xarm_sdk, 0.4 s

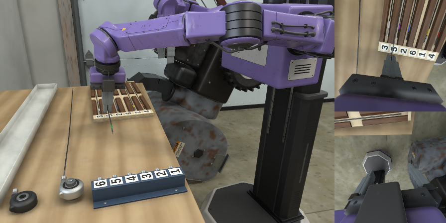R 326 -278 126, 0 0 -100, 0 -100 0, 94. L 626 9 55, 4 -21 -98, -99 10 -7, 2. Camera 751 815 367, -34 -86 -38, -93 37 0
right.set_servo_cartesian([325.7, -277.7, 125.9, 180.0, 0.0, 0.0])
right.set_gripper_position(850)
left.set_servo_cartesian([626.2, 8.6, 54.7, -176.0, -12.1, -96.6])
left.set_gripper_position(14)

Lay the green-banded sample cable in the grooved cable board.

right.set_servo_cartesian([325.6, -277.8, 125.7, 180.0, 0.0, 0.0])
left.set_servo_cartesian([576.7, -104.6, 57.2, -177.2, -12.2, -96.4])
left.set_gripper_position(4)
